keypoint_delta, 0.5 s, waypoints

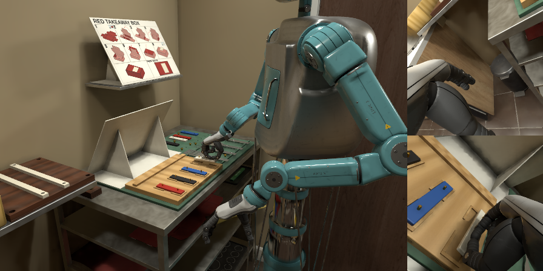R 36 512 1171, 0 100 0, -87 0 49, 0, tips 18 37 106, 19 52 108, 7 45 63. L 72 528 678, 0 100 0, 100 0 1, 96, tips 15 12 123, 21 -106 124, 4 -106 125. Base. Camera 1432, 0 32 95, 100 0 0

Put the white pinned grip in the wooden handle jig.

R507507491484501512475496513t501507496i501493495m500500500 L500500500 B500500500
